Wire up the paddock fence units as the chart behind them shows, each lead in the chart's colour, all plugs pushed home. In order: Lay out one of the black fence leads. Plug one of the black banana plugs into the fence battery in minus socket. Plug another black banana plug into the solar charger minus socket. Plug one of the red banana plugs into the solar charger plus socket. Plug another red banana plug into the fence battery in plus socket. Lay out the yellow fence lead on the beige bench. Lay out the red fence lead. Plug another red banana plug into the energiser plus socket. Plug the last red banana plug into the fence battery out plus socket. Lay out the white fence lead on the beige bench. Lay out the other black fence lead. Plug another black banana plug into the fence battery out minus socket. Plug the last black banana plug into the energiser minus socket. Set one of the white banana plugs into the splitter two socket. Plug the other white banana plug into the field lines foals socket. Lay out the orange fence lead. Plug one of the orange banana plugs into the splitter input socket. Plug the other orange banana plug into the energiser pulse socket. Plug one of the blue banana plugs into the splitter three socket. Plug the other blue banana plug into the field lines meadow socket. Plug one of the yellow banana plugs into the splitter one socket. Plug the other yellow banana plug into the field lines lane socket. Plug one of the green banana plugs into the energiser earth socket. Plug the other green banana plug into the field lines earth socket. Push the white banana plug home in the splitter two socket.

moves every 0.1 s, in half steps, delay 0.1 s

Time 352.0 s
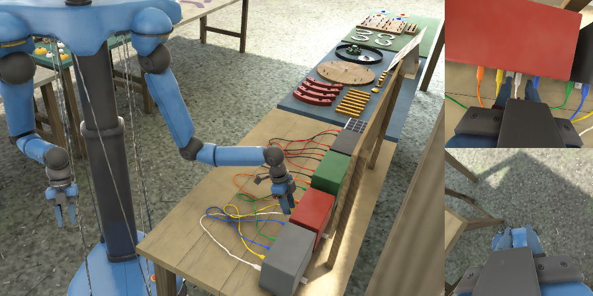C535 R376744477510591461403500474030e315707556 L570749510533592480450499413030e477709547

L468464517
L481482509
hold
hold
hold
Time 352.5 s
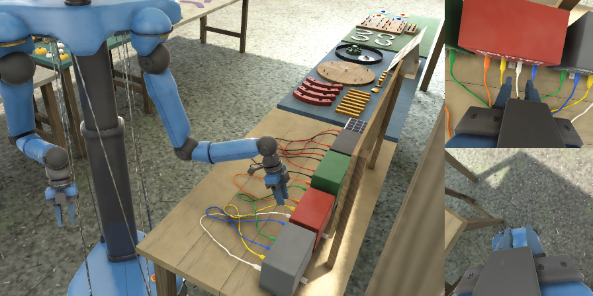C535 R376744477510591461403500474030e315707556 L565743513533592480450499413030e472711549

hold
L484492508
L466482520
L445472532
L433468538
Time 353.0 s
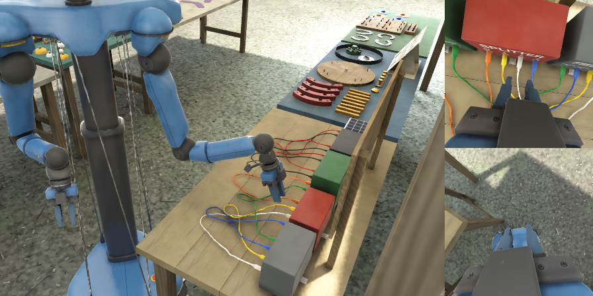C535 R376744477510591461403500474030e315707556 L560740516533592480450499413030e470711550

L441472534
L456480523
L477492511
hold
hold
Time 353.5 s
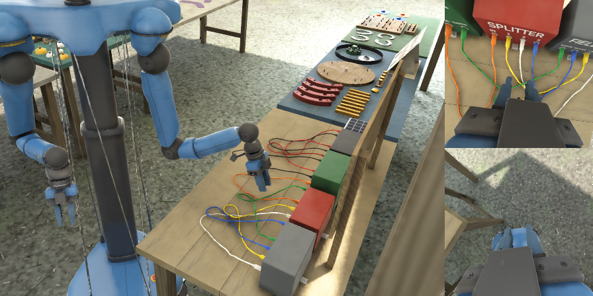C535 R376744477510591461403500474030e315707556 L548735522533592480450499413030e459714554

hold
L500498500
hold
hold
hold
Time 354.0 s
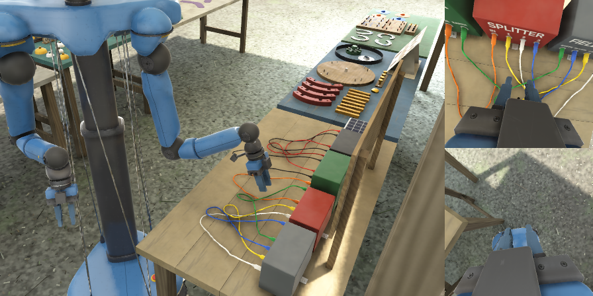C535 R376744477510591461403500474030e315707556 L549735522533592480450499413030e459714554

hold
hold
hold
hold
hold
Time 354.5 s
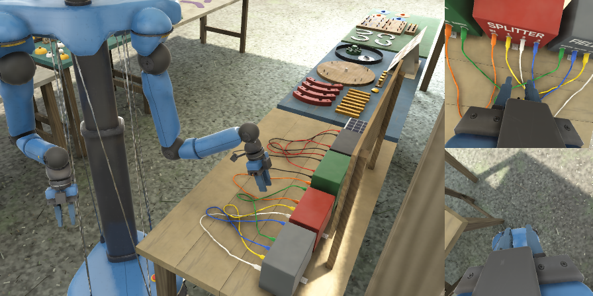C535 R376744477510591461403500474030e315707556 L549735522533592480450499413030e459714554

hold
hold
hold
hold
hold
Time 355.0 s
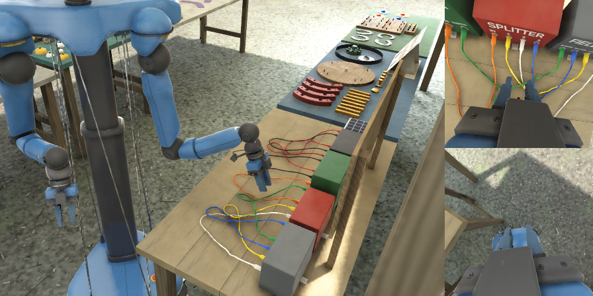C535 R376744477510591461403500474030e315707556 L549735522533592480450499413030e459714554

done
